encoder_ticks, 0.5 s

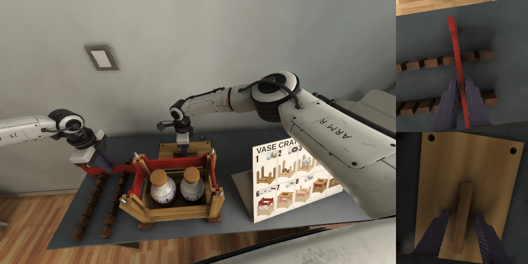R joints 90 1 -125 57 111 -62 -31, 545 -36 31, 0 0 -100, 99 -14 0, 45. L joints 96 45 -119 87 -84 66 -58, 506 291 69, 0 0 -100, 99 -13 0, 14. Torso joints 390. Base. Head -12 46. Camera 149 -17 580, 68 -15 -72, -21 -98 0
3077,2063,630,2702,3309,1348,1692,45,3139,2562,698,3035,1090,2799,1384,14,390,0,0,2048,1911,2572

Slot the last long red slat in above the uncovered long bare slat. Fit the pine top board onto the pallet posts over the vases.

3071,2062,629,2698,3305,1352,1691,5,3139,2562,698,3036,1090,2799,1385,0,390,0,0,2048,1910,2572
